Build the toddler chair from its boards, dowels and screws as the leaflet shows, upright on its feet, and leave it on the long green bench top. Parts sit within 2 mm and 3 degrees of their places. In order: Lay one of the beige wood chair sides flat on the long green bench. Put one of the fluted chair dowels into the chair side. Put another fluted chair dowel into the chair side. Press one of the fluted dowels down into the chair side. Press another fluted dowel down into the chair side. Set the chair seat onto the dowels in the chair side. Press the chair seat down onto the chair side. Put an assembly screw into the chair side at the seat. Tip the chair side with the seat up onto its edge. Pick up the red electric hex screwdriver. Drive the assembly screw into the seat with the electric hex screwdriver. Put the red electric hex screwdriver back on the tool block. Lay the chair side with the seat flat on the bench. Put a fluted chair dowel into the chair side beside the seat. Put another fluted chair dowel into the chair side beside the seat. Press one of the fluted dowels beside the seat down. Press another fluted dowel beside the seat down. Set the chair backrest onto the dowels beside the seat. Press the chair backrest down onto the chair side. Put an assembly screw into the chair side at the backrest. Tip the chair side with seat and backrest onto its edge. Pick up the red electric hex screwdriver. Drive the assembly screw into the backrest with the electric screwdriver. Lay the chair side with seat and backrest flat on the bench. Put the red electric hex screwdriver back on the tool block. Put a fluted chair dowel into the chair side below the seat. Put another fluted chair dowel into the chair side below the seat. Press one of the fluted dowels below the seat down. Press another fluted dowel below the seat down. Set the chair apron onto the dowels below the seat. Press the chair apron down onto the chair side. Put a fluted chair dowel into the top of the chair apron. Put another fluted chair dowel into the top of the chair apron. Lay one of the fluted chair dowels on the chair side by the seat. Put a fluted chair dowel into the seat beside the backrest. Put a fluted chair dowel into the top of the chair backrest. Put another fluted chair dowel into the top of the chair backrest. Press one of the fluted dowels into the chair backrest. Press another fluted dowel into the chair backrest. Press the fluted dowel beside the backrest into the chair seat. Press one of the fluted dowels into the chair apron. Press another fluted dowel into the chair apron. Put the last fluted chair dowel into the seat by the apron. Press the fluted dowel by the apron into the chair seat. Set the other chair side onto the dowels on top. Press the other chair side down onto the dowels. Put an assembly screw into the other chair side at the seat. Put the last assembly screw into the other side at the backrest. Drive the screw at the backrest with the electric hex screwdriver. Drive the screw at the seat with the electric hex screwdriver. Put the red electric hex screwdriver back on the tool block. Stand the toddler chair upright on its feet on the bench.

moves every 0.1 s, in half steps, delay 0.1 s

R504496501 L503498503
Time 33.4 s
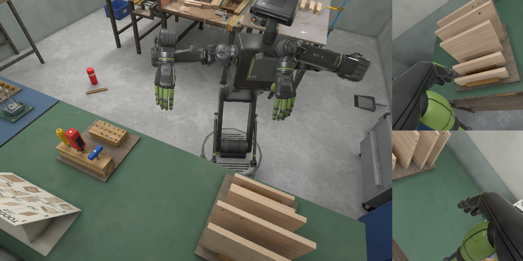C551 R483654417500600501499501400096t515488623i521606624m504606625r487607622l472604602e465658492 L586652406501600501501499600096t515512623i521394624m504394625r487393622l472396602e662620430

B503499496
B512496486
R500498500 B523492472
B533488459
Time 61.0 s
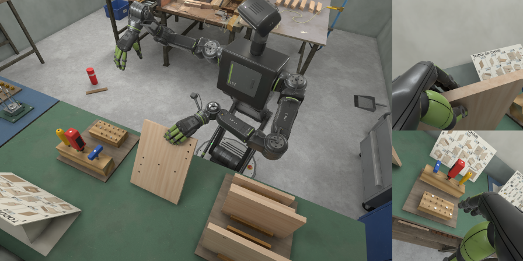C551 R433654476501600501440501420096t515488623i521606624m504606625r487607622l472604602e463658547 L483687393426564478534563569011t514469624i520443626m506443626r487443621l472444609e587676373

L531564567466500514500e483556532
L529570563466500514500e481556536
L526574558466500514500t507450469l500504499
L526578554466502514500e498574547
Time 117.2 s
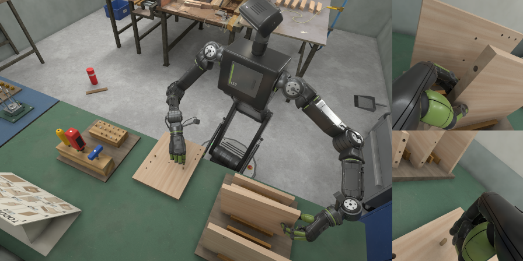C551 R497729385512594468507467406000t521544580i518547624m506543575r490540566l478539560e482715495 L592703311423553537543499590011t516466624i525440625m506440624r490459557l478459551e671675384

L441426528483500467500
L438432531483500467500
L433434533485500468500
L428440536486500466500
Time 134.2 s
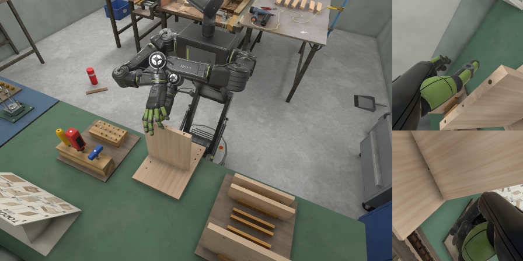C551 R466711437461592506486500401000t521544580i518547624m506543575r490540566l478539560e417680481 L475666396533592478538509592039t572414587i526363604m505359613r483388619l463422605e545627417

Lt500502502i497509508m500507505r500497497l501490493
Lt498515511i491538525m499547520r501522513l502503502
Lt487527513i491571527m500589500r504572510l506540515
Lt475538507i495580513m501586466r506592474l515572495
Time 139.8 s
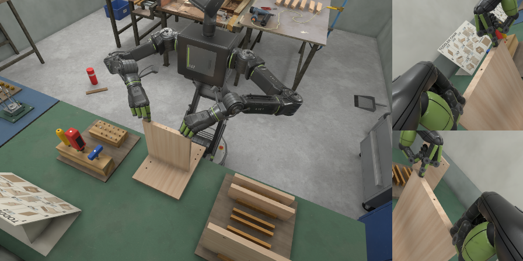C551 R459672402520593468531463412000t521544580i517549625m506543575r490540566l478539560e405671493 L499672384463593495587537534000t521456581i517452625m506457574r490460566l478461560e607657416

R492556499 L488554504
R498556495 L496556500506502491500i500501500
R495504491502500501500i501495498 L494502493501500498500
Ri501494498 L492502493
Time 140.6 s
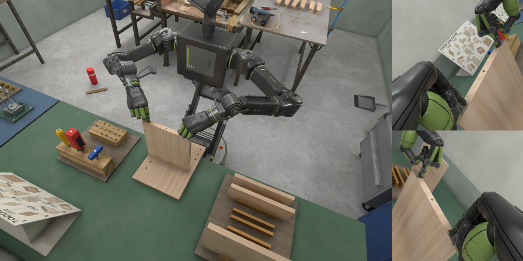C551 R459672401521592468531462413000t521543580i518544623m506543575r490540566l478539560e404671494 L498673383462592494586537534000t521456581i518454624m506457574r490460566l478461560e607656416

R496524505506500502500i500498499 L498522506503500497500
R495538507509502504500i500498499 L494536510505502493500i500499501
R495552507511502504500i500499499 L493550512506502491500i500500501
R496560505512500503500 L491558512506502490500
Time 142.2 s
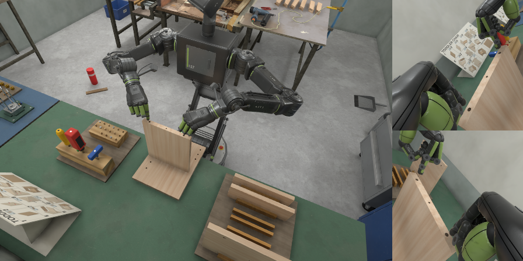C551 R459669401520593468530463412000t521543580i517546624m506543575r490540566l478539560e404669493 L498666384462592494586537534000t521457580i518455624m506457574r490460566l478461560e606654416

L500460506
L499488502
hold
hold
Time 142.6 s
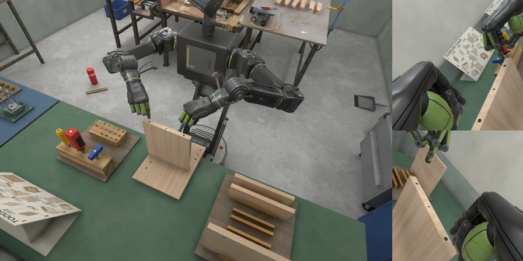C551 R460667401520593468530463412000t521544580i517548625m506543575r490540566l478539560e405668492 L499656384463593494586537534000t521456580i518453624m506457574r490460566l478461560e605650415

hold
hold
Rt500501505i499506502
Rt498495525i497523504
Rt496473541i497542502
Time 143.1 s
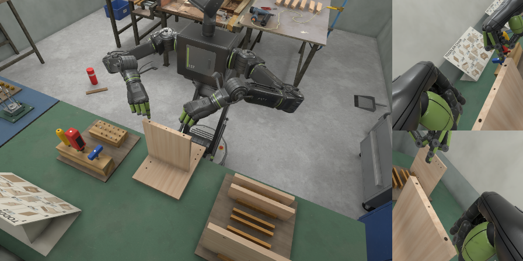C551 R460667401520593468530463412000t521544582i517549625m506543575r490540566l478539560e405668492 L499656384463593494586537534000t521456580i518453624m506457574r490460566l478461560e605650415

Rt495449535i499548498
Rt496453517i500536495l501500500
Rt498470501
Rt499488498
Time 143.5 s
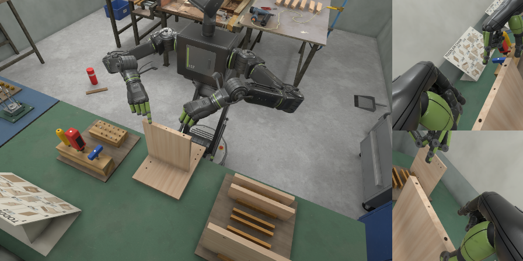C551 R460667401520593468530463412056t516500625i515598626m506543575r490540566l478539560e405668492 L499657384463593494586537534000t521456580i518453624m506457574r490460566l478461560e605650415

Rt500495499
hold
hold
B500493501
B500480501
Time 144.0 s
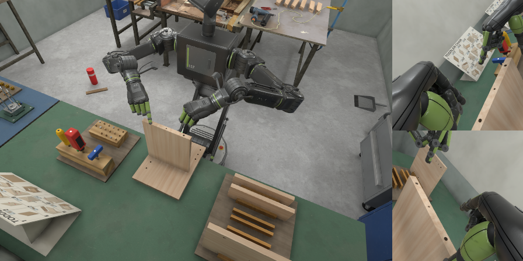C551 R460667401520593468530463412071t515488623i515604624m506543575r490540566l479539560e405668492 L499657384463593494586537534000t521456580i518453624m506457574r490460566l478461560e605650415

B500466501
B500456500
B500453500
B500459501
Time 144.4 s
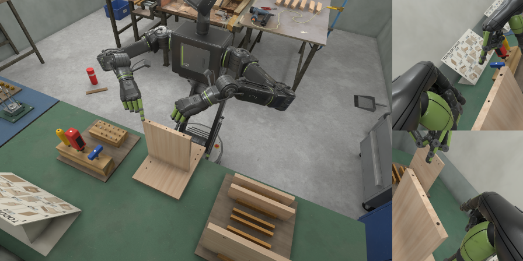C551 R449667406520593468531463412071t515488623i515604624m506543575r490540566l479539560e393669498 L488657389462592494586537534000t521456580i518453624m506457574r490460566l478461560e593649420

B500472501
hold
hold
hold
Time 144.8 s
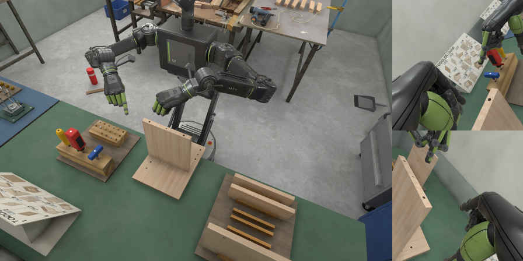C551 R435667412521592468530462412071t515488623i515604624m506543575r490540566l479539560e382668502 L474656396463593494587536534000t521456580i518453624m506457574r490460566l478461560e582650426

hold
hold
hold
hold
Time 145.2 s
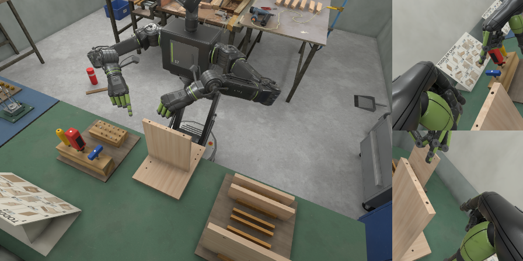C551 R438667411520593468531463412071t515488623i515604624m506543575r490540566l479539560e382668502 L477657394462592494586537535000t521456580i518453624m506457574r490460566l478461560e583650426

hold
hold
hold
hold
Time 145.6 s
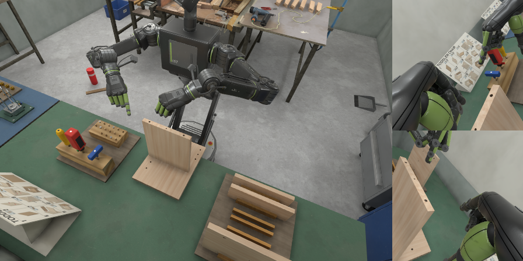C551 R437667411520593468531463412071t515488623i515604624m506543575r490540566l479539560e382668502 L476657395463593494586537534000t521456580i518453624m506457574r490460566l478461560e583650426

hold
hold
hold
hold
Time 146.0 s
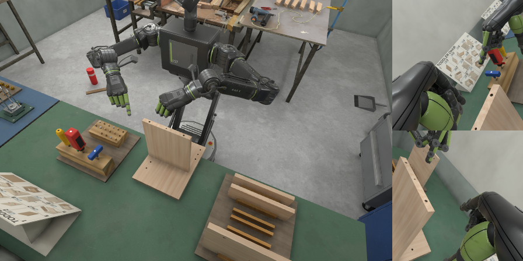C551 R437667411520593468531463412071t515488623i515604624m506543575r490540566l479539560e382668502 L477657395463593494586537535000t521456580i518453624m506457574r490460566l478461560e583650426

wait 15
R477536508504500506500t500514501i500491501
R455574514509502514500t500517500i500488501
R444590516513502516500t500514497i500490500
R446588517513502516500t500510492i500495498
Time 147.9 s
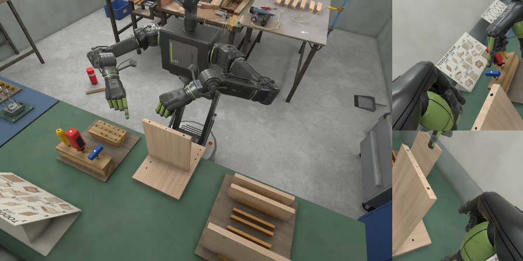C551 R433675413515595471532468411055t515500624i515595627m506543575r490540566l479539560e381671505 L477657395463593494586537535000t521456580i518453624m506457574r490460566l478461560e583650426

R446590517512502518500t501512484i500492488
R446590515510502517500t501510486i501488482
R448588516511500515500t501511491i501490485
R448588516512500518500t500510497i501491493
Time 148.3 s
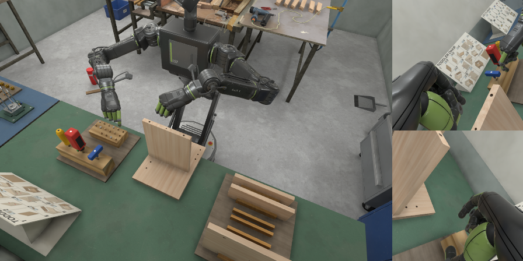C551 R420695416503598480534480408032t516515609i515581615m506543575r490540566l479539560e379676512 L476657395463593494586537535000t521456580i518453624m506457574r490460566l478461560e583650426

R446588515512502518500t501512499i501490498
R446590515512502518500t501506500i501494500
R448590516510502517500t500498499i500499499m500500498r500500499l500501499e499512513
R453582516511502515500t500496500i501496500m500500499r500501500
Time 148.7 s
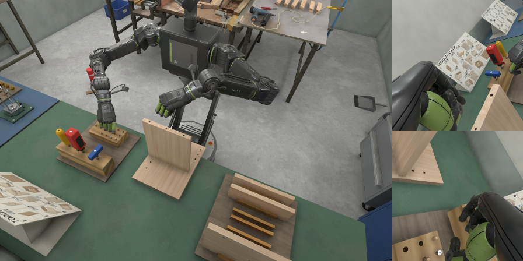C551 R410712419493599488535491407016t517526607i517570608m506543575r490540566l479539560e378680517 L476657395463593494586537535000t521456580i518453624m506457574r490460566l478461560e583650426

R470550511507502509500t500499500r500500501
Rt500503500i500495500m500500501r500500501l501500501
Rt500504500i500498500
Rt500501500
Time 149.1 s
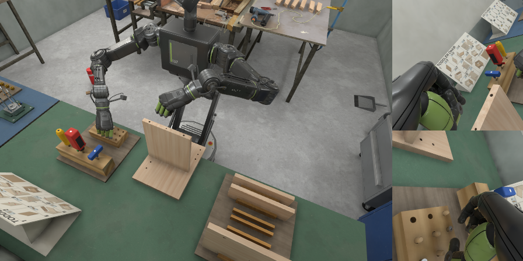C551 R401727421484599494534500406014t517525606i518565608m506543574r490540566l479540559e378682518 L476657395463593494586537535000t521456580i518453624m506457574r490460566l478461560e583650426

Rt500502499i500497499m500500498r500500498l500500499
Rt500499500i500499500m499500500r500500499l500499500
Rt500502499i500497499m500500499r500500498l500500499
Rt500501500i500500501m500500501r500500501l501500500
Rt500503499i500498499m500500499r500500499l500500499
Rt501501501i500502501m500500501r500500501l500500501
hold
Rt500499501
hold
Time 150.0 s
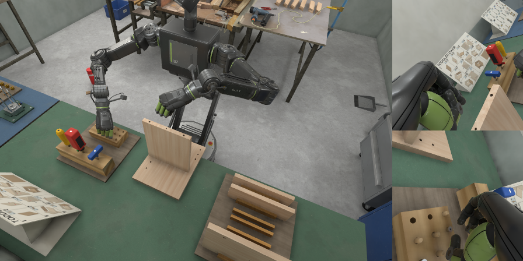C551 R401727421484599494534500406009t518530606i518564608m506543573r490540565l479539559e378681518 L476657395463593494586537535000t521456580i518453624m506457574r490460566l478461560e583650426

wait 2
R501516498
R502532494
R503534497
R502526501
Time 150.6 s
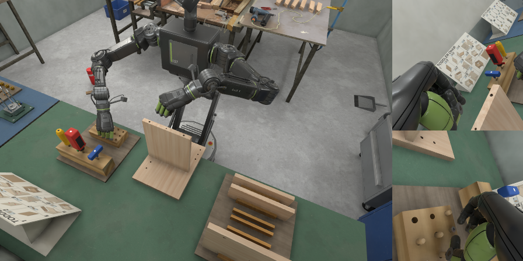C551 R401730421484599494534500406010t518529607i518565608m506543574r490540566l479539560e379683518 L476657395463593494586537535000t521456580i518453624m506457574r490460566l478461560e583650426

Rt501500500
R500520506t501505500i500495499
Ri500495500
Rt502504501i500495500
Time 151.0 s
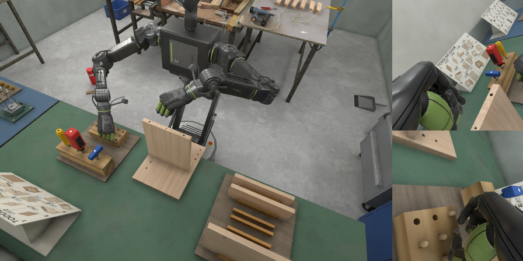C551 R402732420483598494534500406007t515531606i518564608m506543574r490540566l479539560e380684517 L477656395463593494586537535000t521456580i518453624m506457574r490460566l478461560e583650426

Rt501500501i500496501
Rt501496500i500496501
Rt501497499i500499500
Rt501501498i501498498m500500499r500500498l500500498
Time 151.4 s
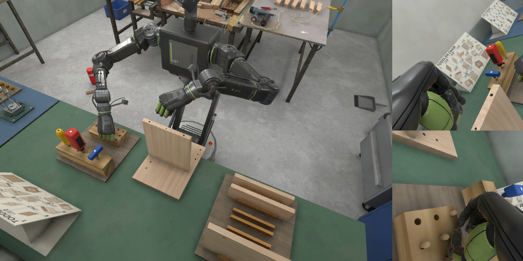C551 R402733420484599494534500406003t517533607i518559608m506543574r490540566l479539560e380684517 L477657395463593494586537535000t521456580i518453624m506457574r490460566l478461560e583650426

Rt501502499i501498498m500500497r500500497l501500497
Rt500502499i500497499m500500497r500500497
Rt500502500m500500497r500500497l501501497
Rm500500497r500500497
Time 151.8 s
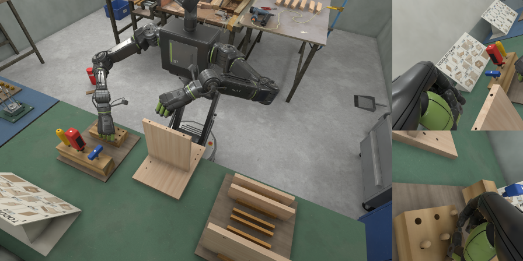C551 R402733420484599494534500406001t518535605i519557606m506543571r490540563l479539557e380684518 L477657395463593494586537535000t521456580i518453624m506457574r490460566l478461560e583650426

Rt500502500i500498500m500500497r500500497l500500498
Rm500500497r500500497l500500498
Ri500497500m500500497r500501498l500500498
Rt500503499r500501498l500501498
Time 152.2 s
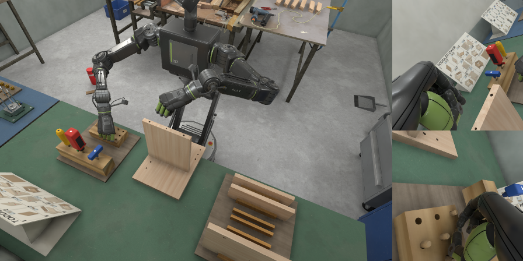C551 R402733420484599494534500406000t517535605i519557606m506543568r490540560l479540554e380684518 L477657395463593494586537535000t521456580i518453624m506457574r490460566l478461560e583650426

Rm500501498
Rr500501499l500501499
Rt501503499
Rr499501499
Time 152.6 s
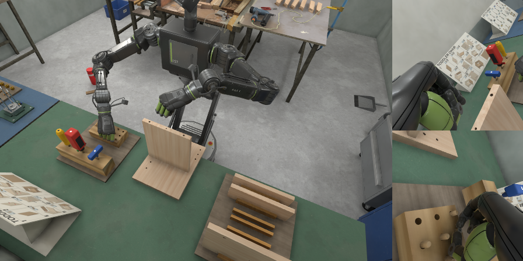C551 R402733420484599494534500406000t517535605i519556606m506544565r490541558l478541552e380684518 L477657395463593494586537535000t521456580i518453624m506457574r490460566l478461560e583650426

hold
hold
hold
R499498504
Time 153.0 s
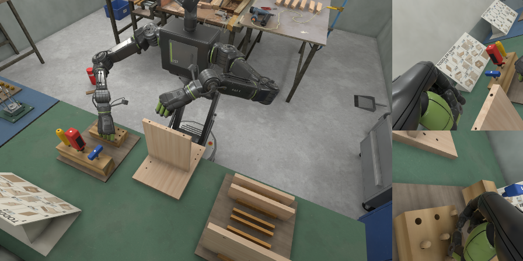C551 R402733420484599494534500406000t518536605i519556606m506544565r490542557l478541552e380684518 L477657395463593494586537535000t521456580i518453624m506457574r490460566l478461560e583650426

R499492504
R499484504
R501476503t500502499r500500501
R501476503t500501500m500500501r500500502l501499501
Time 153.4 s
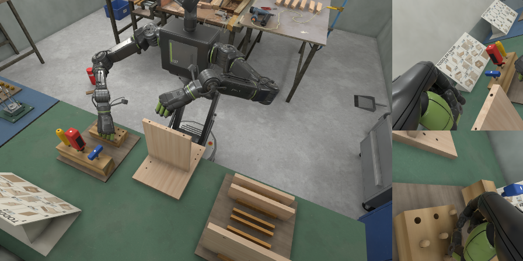C551 R401732420484599494534500406000t518536606i519556607m506544565r490542557l478541552e379684518 L476657395463593494586537535000t521456580i518453624m506457574r490460566l478461560e583650426

R500476500m500500502l501499502
R500482500r500500502
R501490503t500502499m500500502
hold
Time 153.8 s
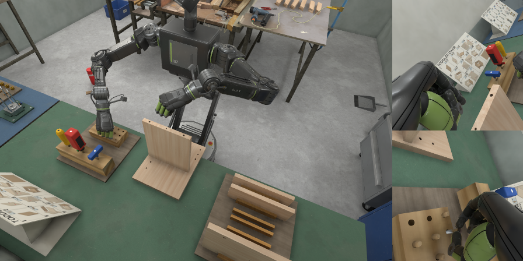C551 R401728420484599494534500406000t518535606i519556607m506544566r490542559l479540554e379682517 L476657395463593494586537534000t521456580i518453624m506457574r490460566l478461560e583650426

hold
hold
hold
hold
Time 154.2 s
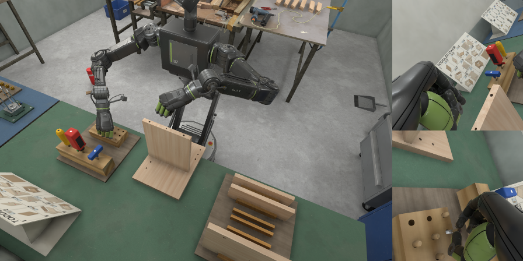C551 R401728421484599494534500406000t518535606i519556607m506544567r490542560l479540554e379682518 L476657395463593494586537535000t521456580i518453624m506457574r490460566l478461560e583650426

hold
hold
R502480501
R502460501
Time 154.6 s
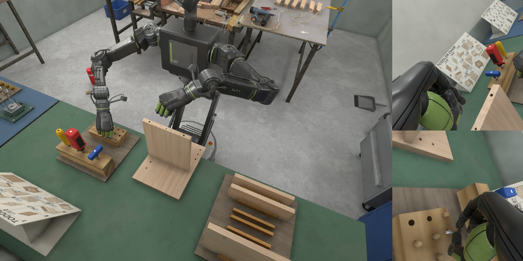C551 R401728421484599494534500406000t518535606i519556607m506544567r490542560l479540554e379682518 L476657395463593494586537535000t521456580i518453624m506457574r490460566l478461560e583650426

R499450502
R499454502
R499470502
hold
